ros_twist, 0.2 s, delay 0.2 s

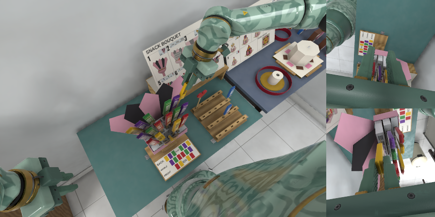R 429 -132 399, 0 36 -93, -100 -1 -1, 12. L 358 312 437, 1 -18 -98, 100 -1 1, 22. Base. Camera 190 105 905, 38 -21 -90, -58 -82 -5

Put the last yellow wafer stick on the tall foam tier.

right_twist: {linear: {x: 0.001, y: 0.015, z: -0.047}, angular: {x: 0.00, y: 0.00, z: 0.00}}
right_gripper: {position: 0.009}
left_twist: {linear: {x: 0.000, y: 0.000, z: 0.000}, angular: {x: 0.00, y: 0.00, z: 0.00}}
left_gripper: {position: 0.022}
cmd_vel: {linear: {x: 0.000, y: 0.000}, angular: {z: 0.00}}
